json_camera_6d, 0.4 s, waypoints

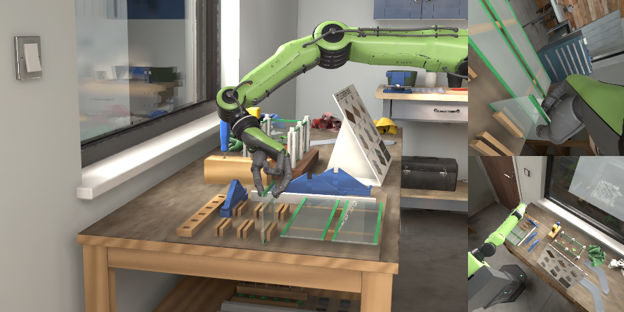R 76 75 1396, -11 94 -31, 96 3 -26, 15, tips 15 32 124, 24 62 125, 7 62 125, -10 40 66. Base. Camera 451, 0 -98 -19
{"arm": {"position": [0.076, 0.075, 1.396], "rotation": [0.240, 0.332, 0.912, 0.964, 0.028, -0.263], "gripper": 0.015, "thumb": [0.015, 0.032, 0.124], "index": [0.024, 0.062, 0.125], "middle": [0.007, 0.062, 0.125], "ring": [-0.010, 0.040, 0.066]}, "base": [0.000, 0.000, 0.000]}

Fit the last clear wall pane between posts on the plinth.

{"arm": {"position": [0.076, 0.075, 1.396], "rotation": [0.240, 0.332, 0.912, 0.964, 0.028, -0.264], "gripper": 0.007, "thumb": [0.015, 0.036, 0.124], "index": [0.024, 0.058, 0.125], "middle": [0.006, 0.057, 0.125], "ring": [-0.010, 0.040, 0.065]}, "base": [0.000, 0.000, 0.000]}
